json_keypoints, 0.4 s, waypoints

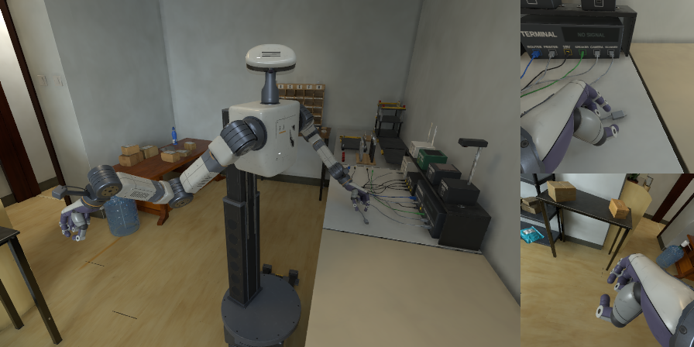R -191 -692 243, 5 -33 -94, -99 -13 0, 11, tips 17 28 106, 17 66 108, 7 43 74, -10 40 66, -21 39 59. L 385 317 58, 32 -53 -79, -86 -51 0, 15, tips 15 -25 124, 15 -68 125, 7 -43 74, -10 -40 66, -22 -39 60. Base. Camera 637 -883 719, -54 75 -39, 81 58 -1
{"right": {"points": [-196.0, -652.5, 355.7, -175.0, -690.0, 242.6, -206.0, -694.1, 242.5], "thumb": [17.3, 28.1, 106.1], "index": [17.3, 65.6, 108.1], "middle": [6.6, 43.2, 73.9], "ring": [-10.3, 40.4, 66.1], "little": [-21.2, 39.3, 59.2]}, "left": {"points": [346.4, 380.4, 152.0, 370.0, 307.8, 57.7, 399.9, 325.8, 57.8], "thumb": [15.3, -25.5, 124.3], "index": [15.4, -67.7, 125.5], "middle": [6.7, -43.0, 73.6], "ring": [-10.0, -40.3, 65.7], "little": [-21.6, -38.8, 59.8]}, "base": [0.0, 0.0, 0.000]}

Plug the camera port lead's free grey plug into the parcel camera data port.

{"right": {"points": [-195.5, -652.6, 355.8, -174.7, -690.1, 242.6, -206.1, -694.2, 242.6], "thumb": [17.4, 27.7, 106.2], "index": [17.6, 66.1, 108.3], "middle": [6.6, 43.2, 74.0], "ring": [-10.3, 40.5, 65.6], "little": [-20.9, 39.3, 59.1]}, "left": {"points": [356.1, 378.8, 143.8, 382.1, 307.9, 49.6, 405.9, 321.9, 49.7], "thumb": [15.3, -33.0, 122.3], "index": [15.9, -59.7, 123.5], "middle": [6.6, -43.2, 72.9], "ring": [-10.1, -39.9, 65.0], "little": [-21.0, -39.3, 58.8]}, "base": [-0.1, 0.2, 0.000]}
